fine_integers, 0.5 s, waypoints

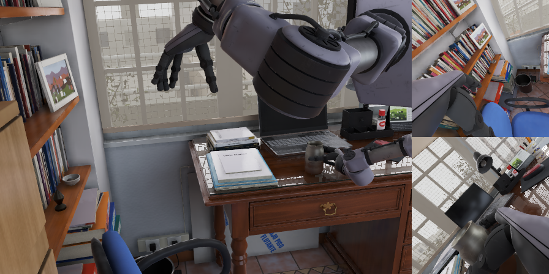R 282 -396 901, 100 -6 -7, -6 -100 1, 96, tips 15 -13 123, 26 104 125, 5 107 125, -16 107 122, -39 100 104. L 381 347 1328, 0 0 -100, -100 0 0, 96, tips 15 12 123, 26 -105 124, 5 -106 125, -16 -106 122, -40 -102 103. Base. Camera -61 1006 1490, 50 -80 -34, -86 -51 -5
28239,-39599,90131,22666,-540,21082,9600,1455,-1270,12273,2573,10365,12504,500,10662,12504,-1616,10690,12201,-3930,10009,10423,38125,34735,132789,-22208,22219,-12,9600,1504,1198,12309,2592,-10542,12444,500,-10619,12530,-1612,-10640,12166,-3973,-10203,10318,0,0,0

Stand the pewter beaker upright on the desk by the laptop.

19905,-39035,92060,22667,-545,21081,9600,1464,-1298,12312,2604,10563,12490,500,10600,12587,-1652,10681,12206,-3958,10224,10290,38137,34725,132771,-22209,22219,-10,9600,1500,1194,12310,2591,-10540,12445,500,-10616,12531,-1612,-10640,12165,-3972,-10202,10318,4,-2,0
